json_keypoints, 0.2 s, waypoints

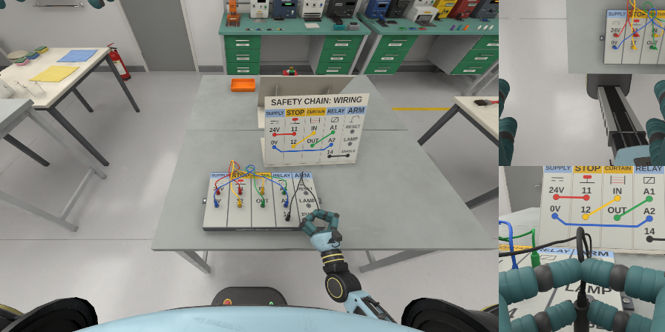R 388 -220 941, 99 13 0, 13 -99 2, 0, tips 19 -6 108, 19 5 107, -19 11 108, -19 -11 108. L 468 271 1468, 0 0 -100, 0 -100 0, 112, tips 19 66 131, 19 -66 131, -19 -66 131, -19 66 131. Base. Head 0 53. Camera 126 0 1526, 61 0 -80, 0 -100 0
{"right": {"points": [268.7, -235.4, 940.8, 386.4, -209.9, 940.8, 389.0, -229.7, 941.3], "thumb": [18.6, -6.1, 107.9], "index": [18.6, 5.5, 107.5], "middle": [-18.6, 10.7, 108.3], "ring": [-18.6, -11.2, 108.2]}, "left": {"points": [468.4, 271.4, 1588.3, 468.3, 205.5, 1468.3, 468.3, 337.2, 1468.2], "thumb": [18.6, 66.1, 131.0], "index": [18.6, -66.1, 131.0], "middle": [-18.6, -66.1, 131.0], "ring": [-18.6, 66.1, 131.0]}, "base": [0.0, 0.0, 0.000], "head": [0.001, 0.919]}

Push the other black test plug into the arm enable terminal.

{"right": {"points": [268.7, -235.5, 935.0, 386.4, -209.9, 934.8, 389.0, -229.7, 935.3], "thumb": [18.6, 2.3, 101.1], "index": [18.6, -7.1, 97.1], "middle": [-18.6, -3.7, 96.9], "ring": [-18.6, 3.1, 96.8]}, "left": {"points": [467.9, 270.8, 1588.1, 467.9, 204.9, 1468.2, 467.9, 336.6, 1468.1]}, "base": [0.1, 0.0, -0.001], "head": [0.006, 0.913]}
